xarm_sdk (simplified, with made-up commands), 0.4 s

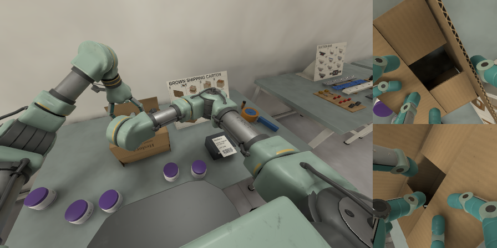R 536 39 202, 77 0 -64, -64 0 -77, 31, tips 0 -22 147, 19 16 147, -18 16 147. L 599 60 244, 17 -6 -98, 99 1 17, 96, tips 0 55 146, 48 -28 147, -49 -28 147. Base. Head -20 44. Camera 103 -28 594, 67 -25 -70, -35 -94 0
right.set_servo_cartesian([535.9, 39.3, 202.2, -129.6, 0.3, -90.0])
right.set_gripper_position(187)
right.move_thumb(0.0, -21.8, 146.9)
right.move_index(18.6, 16.1, 147.3)
right.move_middle(-18.3, 16.2, 147.3)
left.set_servo_cartesian([598.6, 59.7, 243.5, 170.4, 3.3, 90.3])
left.set_gripper_position(572)
left.move_thumb(0.0, 55.2, 146.4)
left.move_index(48.3, -28.4, 146.7)
left.move_middle(-48.5, -28.2, 146.9)
base.move(0.0, 0.0, 0.0)
head.move(-20.3, 44.3)

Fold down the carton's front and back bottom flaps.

right.set_servo_cartesian([504.3, 38.6, 194.6, -130.2, 0.1, -90.0])
right.set_gripper_position(229)
right.move_thumb(0.0, -21.7, 146.9)
right.move_index(22.9, 21.3, 149.3)
right.move_middle(-18.4, 21.1, 147.7)
left.set_servo_cartesian([567.9, 59.7, 243.4, 170.7, 3.3, 90.3])
left.set_gripper_position(565)
left.move_thumb(0.0, 52.9, 146.3)
left.move_index(48.6, -28.8, 146.8)
left.move_middle(-48.8, -28.5, 146.9)
